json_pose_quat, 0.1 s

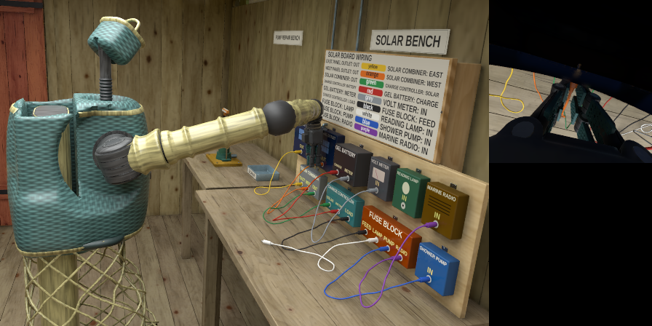R 908 2 239, 11 -1 -99, -8 -100 0, 13. Base. Camera -95 -1675 726, 36 90 -26, 93 -36 5
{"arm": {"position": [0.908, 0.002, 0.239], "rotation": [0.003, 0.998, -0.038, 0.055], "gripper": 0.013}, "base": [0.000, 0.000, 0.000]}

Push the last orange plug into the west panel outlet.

{"arm": {"position": [0.907, 0.002, 0.239], "rotation": [0.004, 0.998, -0.038, 0.055], "gripper": 0.054}, "base": [0.000, 0.000, -0.001]}
